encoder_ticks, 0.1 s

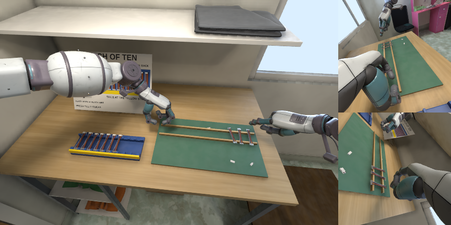R joints 57 87 -56 115 79 -19 -32, 628 -429 92, 41 -10 -91, 57 80 17, 0, tips 44 96 117, 40 136 150, 8 49 80. L joints 111 36 -108 87 131 -54 -55, 673 42 75, -27 -1 -96, 1 100 -2, 9, tips 25 -37 133, 26 -79 135, 9 -54 93. Torso joints 469. Base. Head 0 46. Camera 202 0 631, 70 0 -72, 0 -100 0
2699,3038,1408,3362,2950,1836,1683,0,44,96,117,40,136,150,8,49,80,3305,2453,819,3033,3539,1433,1425,9,25,-37,133,26,-79,135,9,-54,93,469,0,0,2048,2047,2568

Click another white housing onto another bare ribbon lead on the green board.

2698,3038,1407,3361,2952,1837,1680,0,45,96,118,40,136,150,8,49,80,3291,2376,828,2985,3550,1452,1465,9,25,-37,133,26,-79,135,9,-54,92,470,0,0,2048,2047,2568
